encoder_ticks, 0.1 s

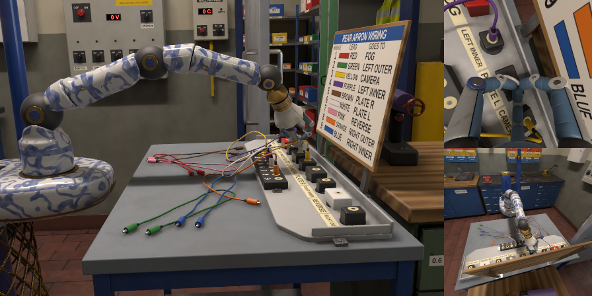R joints 0 62 0 44 27 48 35, 811 86 923, 46 34 -82, 65 -75 6, 2, tips 0 -10 133, 8 5 133, -7 3 131. Torso joints 493. Base. Camera 520 -1176 1203, 3 97 -22, 100 -4 -3
2046,2748,2047,2551,2354,2594,2441,2,0,-10,133,8,5,133,-7,3,131,493,0,0,2048

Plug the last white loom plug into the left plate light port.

2046,2749,2047,2549,2354,2594,2441,22,0,-20,133,17,10,133,-17,10,132,493,0,0,2048
